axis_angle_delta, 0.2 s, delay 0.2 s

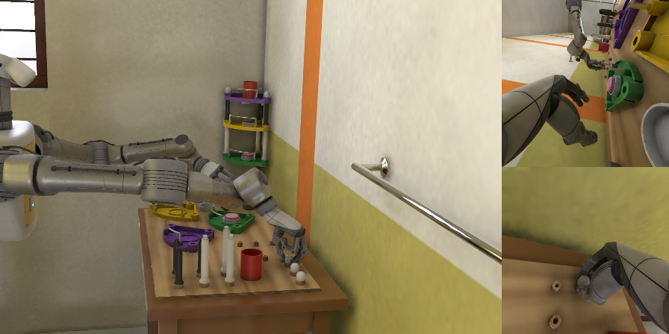R 822 -163 33, 0 0 -100, 86 -50 0, 13, tips 16 35 133, 26 65 135, 6 65 134, -11 43 66. L 753 334 90, 75 -31 -58, 5 90 -43, 64, tips 12 -11 134, 26 -91 136, 7 -90 136, -11 -43 72. Base. Camera 364 -1765 663, 20 95 -22, 98 -20 3

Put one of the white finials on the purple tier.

right position: 0.1 0.0 1.0; rotation: 0.42 -0.90 0.11 0.1; gripper: 0.0; thumb: 0.1 2.2 -0.8; index: -0.3 -1.2 -0.4; middle: 0.0 -1.0 -0.5; ring: 0.0 0.2 -0.5
left position: 0.0 0.0 0.0; gripper: 6.4; thumb: 0.0 0.1 0.0; index: 0.0 0.0 0.0; middle: 0.0 0.0 0.0; ring: 0.0 0.0 0.0
